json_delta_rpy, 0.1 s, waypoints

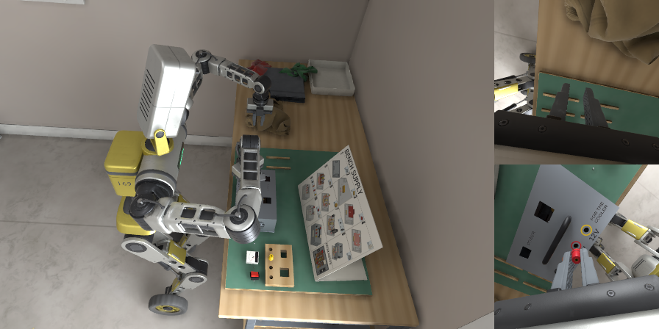R 342 -7 1008, 0 0 -100, -72 -69 0, 14. L 386 375 964, 0 0 -100, 100 0 0, 23. Base. Camera 310 -742 1988, 2 64 -76, 100 3 5

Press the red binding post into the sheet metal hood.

{"right": {"position": {"x": -4.3, "y": 11.4, "z": -41.3}, "rotation": {"roll": 0.1, "pitch": 0.0, "yaw": 0.7}, "grip": 0.00}, "left": {"position": {"x": -0.2, "y": -0.6, "z": 0.3}, "rotation": {"roll": 0.2, "pitch": -0.2, "yaw": 0.1}}}
